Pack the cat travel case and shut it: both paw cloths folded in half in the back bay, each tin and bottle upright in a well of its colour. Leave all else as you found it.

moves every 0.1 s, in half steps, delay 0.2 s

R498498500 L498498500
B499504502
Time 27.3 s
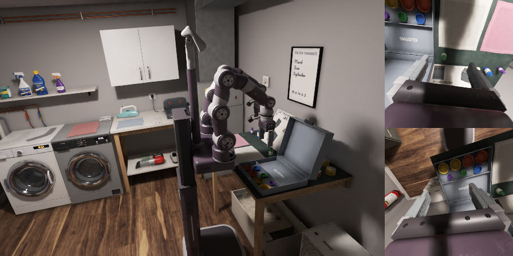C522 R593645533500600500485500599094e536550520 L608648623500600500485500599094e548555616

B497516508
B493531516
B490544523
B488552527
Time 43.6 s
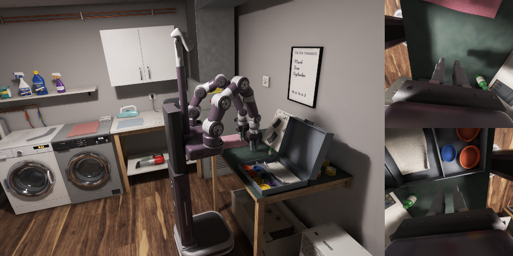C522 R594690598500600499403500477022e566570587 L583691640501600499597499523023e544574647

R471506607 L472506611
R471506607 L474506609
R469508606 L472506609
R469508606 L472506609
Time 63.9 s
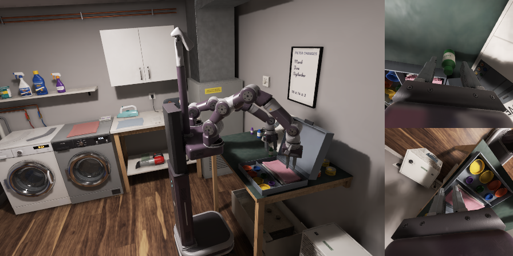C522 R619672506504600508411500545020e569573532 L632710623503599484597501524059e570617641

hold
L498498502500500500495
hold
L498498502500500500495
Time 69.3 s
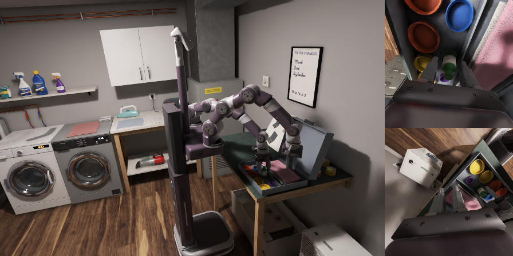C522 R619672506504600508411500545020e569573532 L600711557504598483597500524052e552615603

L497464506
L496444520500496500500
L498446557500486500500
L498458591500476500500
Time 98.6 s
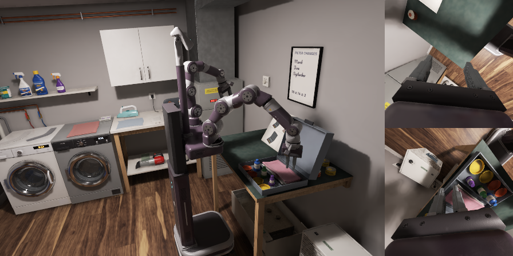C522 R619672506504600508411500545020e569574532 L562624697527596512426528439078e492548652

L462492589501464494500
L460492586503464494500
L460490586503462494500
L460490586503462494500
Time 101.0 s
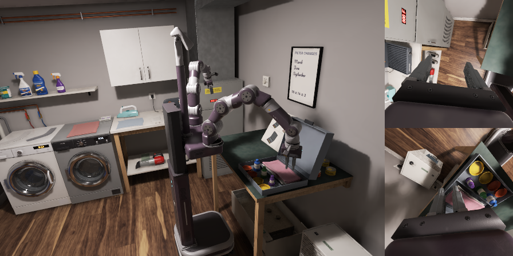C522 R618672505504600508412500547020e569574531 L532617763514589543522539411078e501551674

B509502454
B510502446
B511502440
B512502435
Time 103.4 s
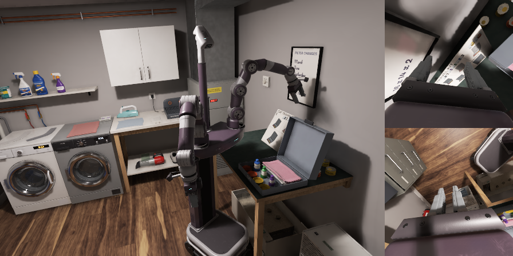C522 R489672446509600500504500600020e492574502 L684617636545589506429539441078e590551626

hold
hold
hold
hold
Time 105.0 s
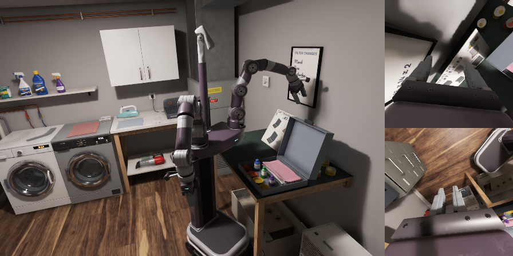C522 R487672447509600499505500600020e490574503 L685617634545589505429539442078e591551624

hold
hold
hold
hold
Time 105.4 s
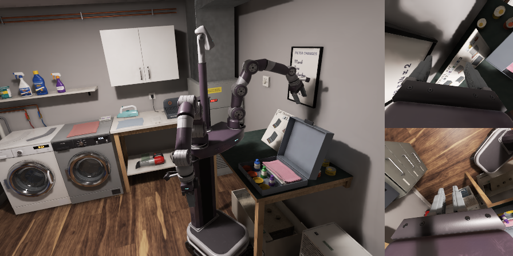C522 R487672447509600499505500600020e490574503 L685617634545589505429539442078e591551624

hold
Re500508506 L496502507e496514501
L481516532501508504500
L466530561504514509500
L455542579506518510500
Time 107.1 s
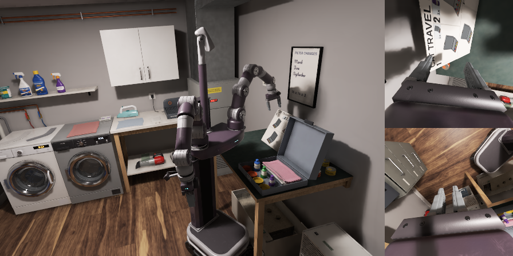C522 R487672447509600500505500600020e490575503 L656648691520598501402520494078e597561647

L479564592514534512500
L488572586512534509500
L499578578511534507500
L509586570511534507500
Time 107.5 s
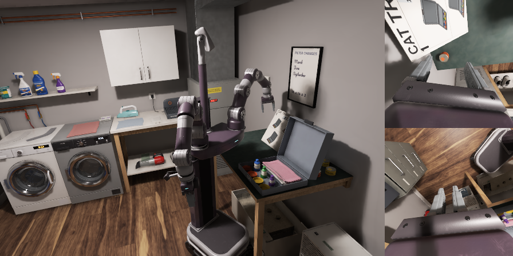C522 R487672447509600500505500600020e490575503 L650661710512599504403511520078e602570660

L520592561511534505500
L530594551510534502500
L538594545510534501500
L546592537510536501500
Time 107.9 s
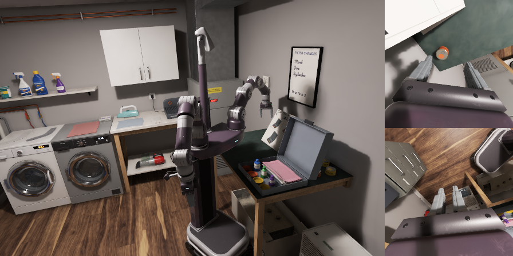C522 R487671447509600499505500600020e490575503 L651678723509599507409505542078e609585672

L550586529511536499500
L546572520509530498500
L536554513507522498500
L523528506505512497500
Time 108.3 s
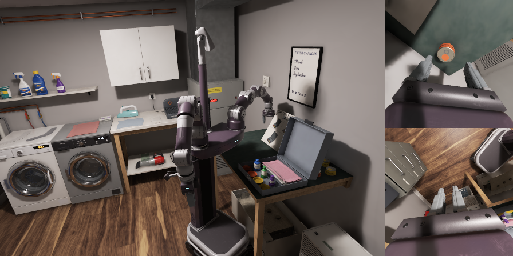C522 R487671447509600499505500600020e490575503 L661699732511599510425501566078e616605679

L512510501504506499500
L504502501502502499500
hold
hold
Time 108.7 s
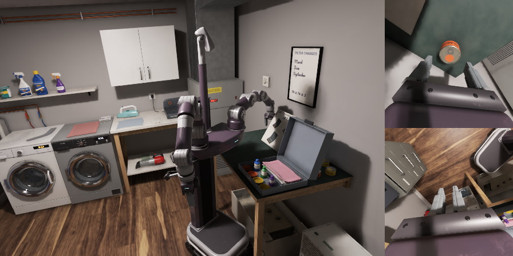C522 R487671447509600499505500600020e490575504 L666705733512599512431500572078e619614680

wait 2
L499498498
L499498496
L499496496
hold
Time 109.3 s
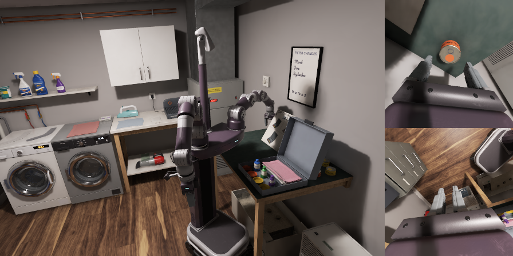C522 R487671447509600499505500600020e490575504 L666706733513599512431500572078e619614680

L499498498
hold
L498502500
L493520496
L489540495
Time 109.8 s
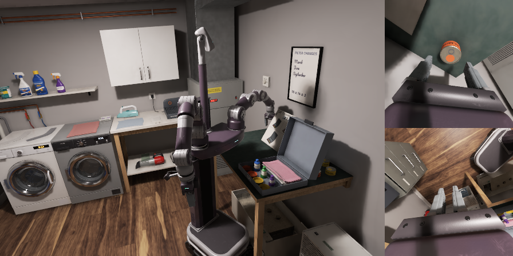C522 R487671447509600499505500600020e490575504 L666705733513599512431500572078e619614680

L492546498
L498538501
L500522502
L500506500
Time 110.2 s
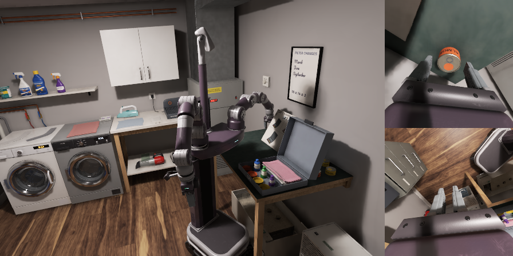C522 R487671447509600499505500600020e490575504 L664712732512599512431500572078e619618681

hold
hold
L498498500500500500460
L498498500500500500460
L500498500500500500460
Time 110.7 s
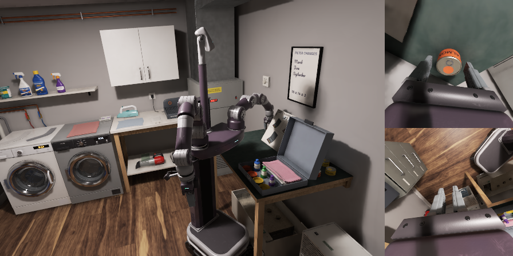C522 R487671447509600499505500600020e490575504 L664715732512599512431500572078e619621681

L500498500500500500490
L499494498500500500490
L491478494500500500490
L482458489502502500500
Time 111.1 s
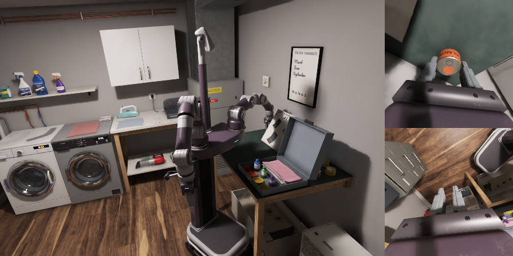C522 R487671447509600499505500600020e490575504 L664715732512599512431500572055e619621681

L456442478501504504500
L430436466500504506500
L418434456500506508500
L416438448499506510500
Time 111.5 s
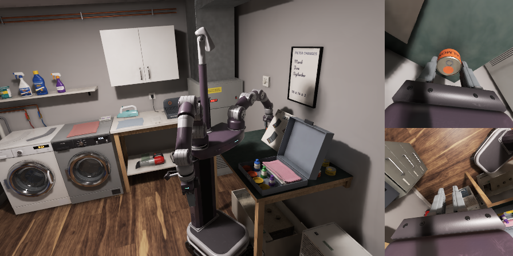C522 R487671447509600499505500600020e490575504 L662710731512598513431499573055e617610679

L423444437500506508500
L433450423500504508500
L442458411500504508500
L451464403498504508500
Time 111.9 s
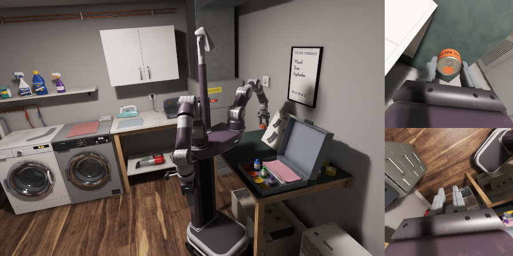C522 R487671447509600499505500600020e490575504 L644695719508599513435495576055e609589672

L458468398499504506500
L463472396499504506500
L468476393
L472478392497502503500
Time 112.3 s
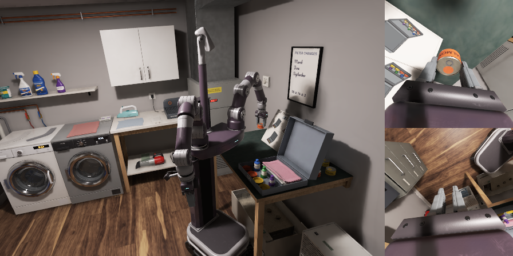C522 R487671447509600499505500600020e490575504 L633687699504599514437491578055e603574660

L474480390499502504500
L479484389499502504500
L481486390
L481486390498502501500
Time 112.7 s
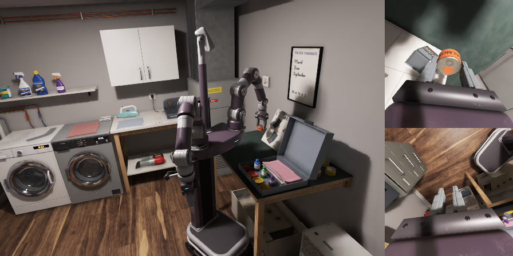C522 R487672447509600499505500600020e490575504 L627682676502599514439490579055e597566645

Re500502500 L479488389498502501500e479478445
Re500504500 L479490389497502503500e490476452
Re500504500 L479490389e489478454
L476492391496502501500
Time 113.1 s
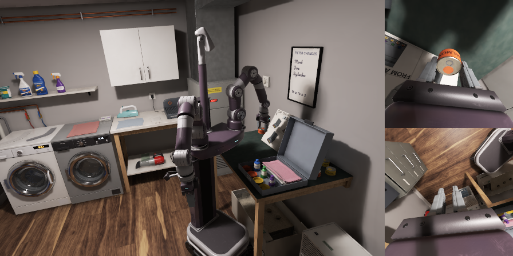C522 R487672447509600499505500600020e490575504 L623679653500599515440488579055e591561631

L472494390496504501500
L470496391
L466498392496504501500
L463500394
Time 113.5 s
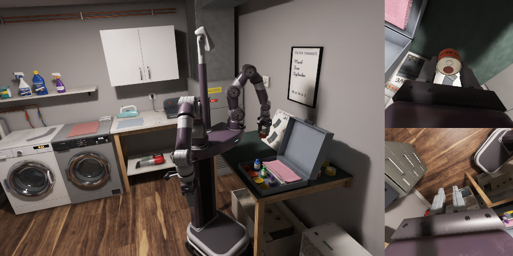C522 R487672447509600499505500600020e490575504 L619677632500599515441488580055e587558621

L461502395496502501500
L458506396496504501500
L449512400494504500500
L444516403494504499500
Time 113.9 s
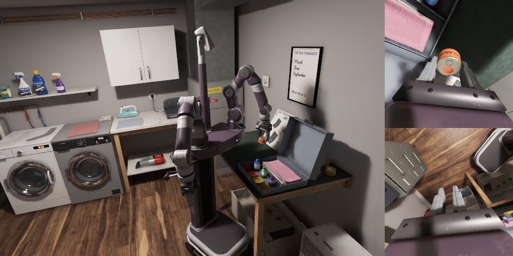C522 R487672447509600499505500600020e490575504 L611677606501599515443488582055e582558614

L438522410494506499500
L435532415494506499500
L436540420495506497500
Re500502500 L437550422495506495500e481534413
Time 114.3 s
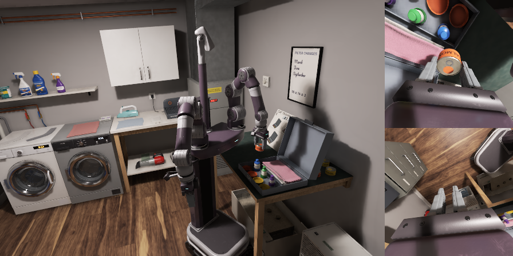C522 R487672447509600499505500600020e490575504 L599681586504599513446491584055e580561603

L444562430496506493500e475546411
Re499496498 L453570441494506490500e468564432
L467566459494504490500
L481552477496504493500
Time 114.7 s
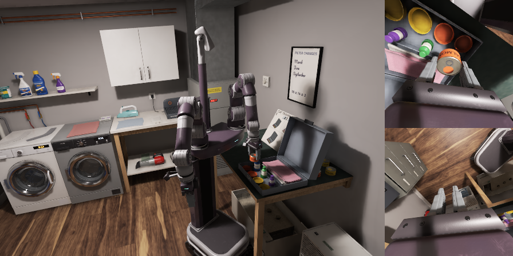C522 R487672447509600499505500600020e490576504 L588690571508599511449494586055e576569586

L490532491
L497514497
L500502500498500500500
hold
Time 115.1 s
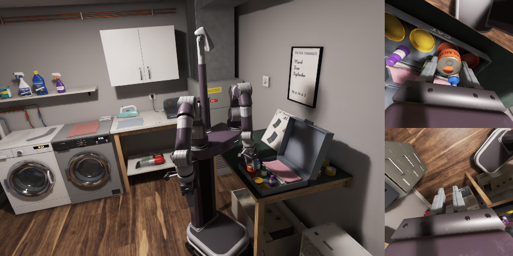C522 R487672447509600500505500600020e490575504 L582703563515598509452499588055e571579579

hold
hold
hold
hold
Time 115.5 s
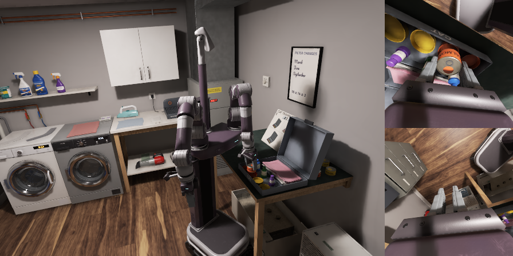C522 R487672447509600500505500600020e490575504 L582703562515598508452500588055e571580579

L501500504
L500500506
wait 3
L504516501
L508534500
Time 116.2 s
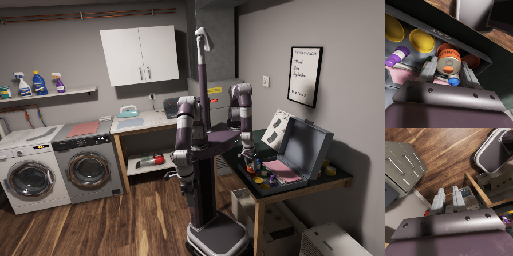C522 R487672447509600500505500600020e490575504 L582704563515598508452500588055e571580579

L506536500
L504530501
L501526502
L499524504
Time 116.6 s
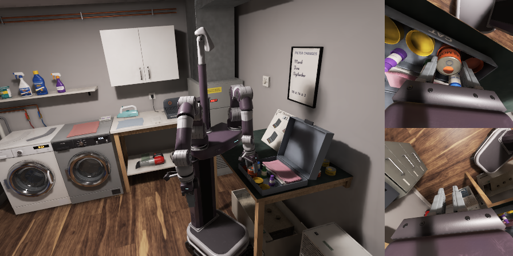C522 R487672447509600500505500600020e490575504 L583710563515598509452500588055e572585577

L500514502
hold
hold
hold
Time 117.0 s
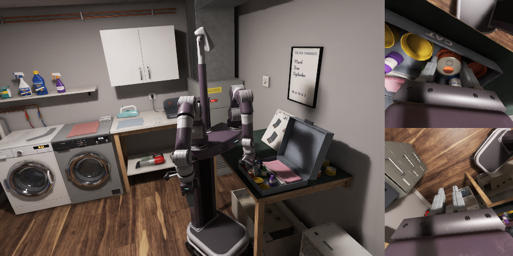C522 R487672447509600499505500600020e490575504 L583714563515598509452500588055e572589575

R501498502500500500540 L500508502500500500510
R501498502500500500540 L500506502500500500506
R501498502500500500540
R500496502500500500534
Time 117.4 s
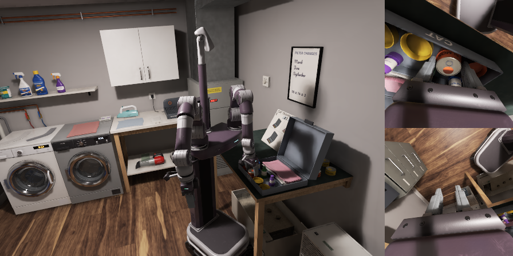C522 R487672447509600500505500600032e490575504 L583714563515598509452500588063e572589575

hold
hold
R506496508 L501494502
R533486525499498498500 L501470502
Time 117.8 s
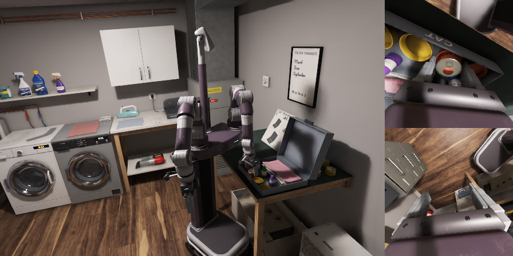C522 R487672447509600500505500600094e490575504 L583715563515598509452499588061e572590575

R560476546499498496500 L504442507500498502500
R579470562500498494500 L520422526500490502500
R586470567500496492500 L539414543501482504500
R588472568500496492500 L550418556503478505500
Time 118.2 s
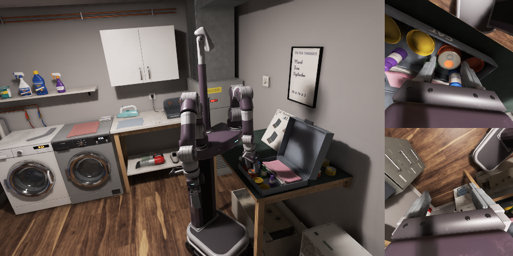C522 R495669453511599499504500600094e493571508 L584706563514599509451500587061e572584577

R588474566500496492500 L554424561503478503500
R588474566500496492500 L559432567503480503500
R586474565501496490500 L562438572501482502500
R588474566501496490500 L565442577502484500500
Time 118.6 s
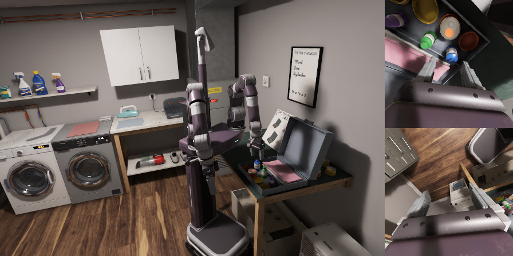C522 R514663466516599499501501600094e500563519 L594689574510599511438498579061e578569590

R588474566502496492500 L567446579502484500500
R588474566502496492500 L567448579502486500500
R588474566501496490500 L567450579502486500500
R586474565501496490500 L564450580502488499500
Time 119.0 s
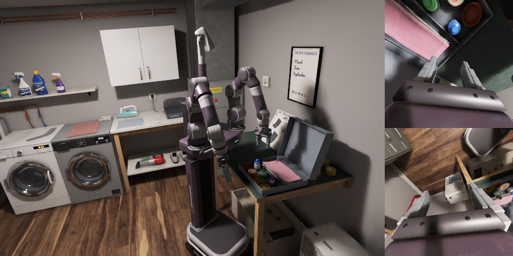C522 R533658480521598499499501600094e505558530 L608677590506599511429497571061e581560606

R586474565502496490500 L559450583502488499500
R587474564502496490500e506498518 L559452585502488500500e502478525
R587474564501496490500 L559452585500488500500
R588476566500496492500 L559454585500488498500
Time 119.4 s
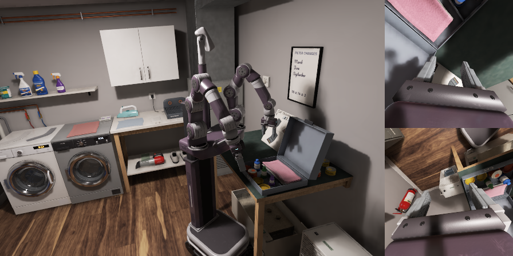C522 R552653493527596500496501600094e508556540 L622667607505599511423497564061e579555616

R588476566502496492500 L559454585500488498500
R589474564502496490500 L555456582498486500500
R589476564501496490500 L550460573496486499500
R589476564501496490500 L530474545499490498500
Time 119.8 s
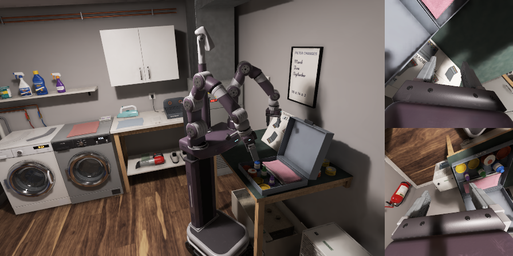C522 R571648507532595500494502600094e511554545 L634657625504600509418498557061e581552621

R589476564502496490500 L510490517500496498500
R585476563502496490500
R585476563502494490500
R589474564502494490500
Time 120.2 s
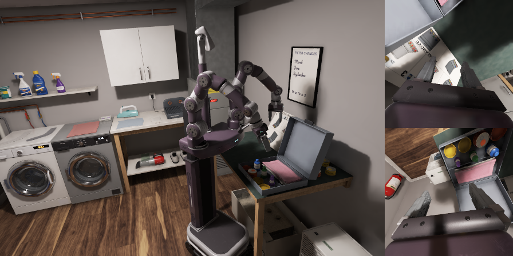C522 R588644519537593501492502600094e516554548 L640653632504600507414500552061e583552623

R589474564502496490500 L498498501
R589476564503496488500
R589474562501494488500
R589474562501494488500
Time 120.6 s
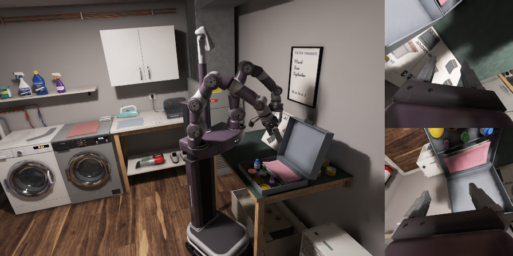C522 R609638534543590503489502599094e524556550 L640653632504600507414500552061e583552623

R589474564503496488500
R589474564503496486500
R589474564503494486500
R589474564503494486500
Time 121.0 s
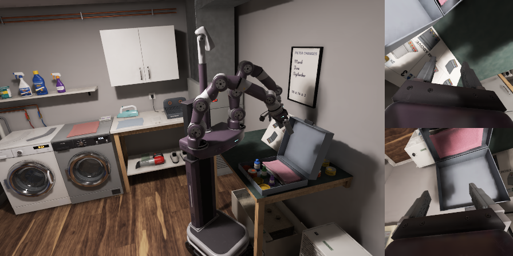C522 R629633547549587506486502599094e534560553 L640653633504600507414500552061e583552623

R587472562504494484500
R589472562504494483500
R587472562504494483500
R577474555505492481500
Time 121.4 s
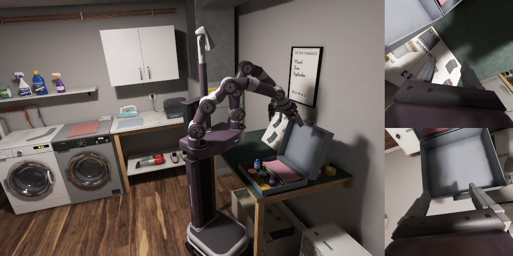C522 R648628560556582510482501598094e546566557 L640653633504600507414500552061e583552623

R561478543507492481500
R537486526505494487500
R515492512502498492500
hold
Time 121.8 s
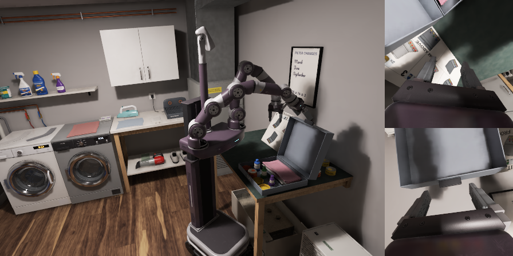C522 R664624570564575515477500597094e556575560 L640653633504600507414500552061e583552623

hold
hold
hold
hold
R496498499 L496498499
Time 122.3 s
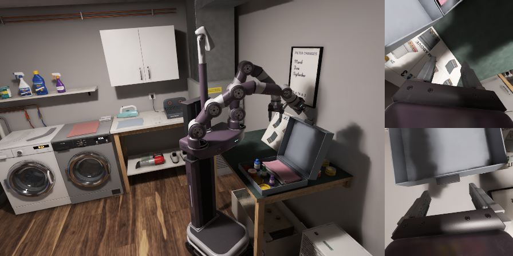C522 R665623571566573516477500597094e557576561 L640653633504600507414500552061e583552623

R495498497 L495496497
hold
R494498499
hold
hold
